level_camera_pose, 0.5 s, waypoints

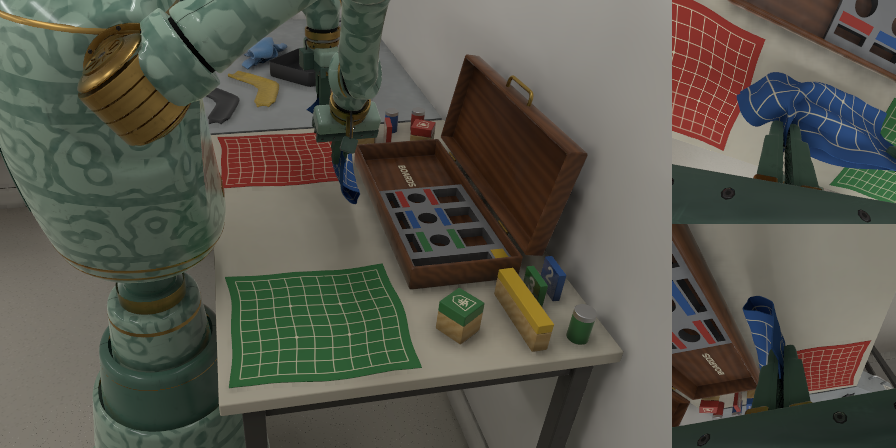R 14 547 1035, -11 91 39, -97 -1 -24, 3. L -19 504 1190, 1 100 0, 35 0 -94, 4. Base. Camera 1537, 1 56 83, 100 -1 0
R503637509489591539403499476003 L495626548501600500535500406004 B500500500

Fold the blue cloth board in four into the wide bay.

R504636508491594533403499476000 L495629548500600500527500404006
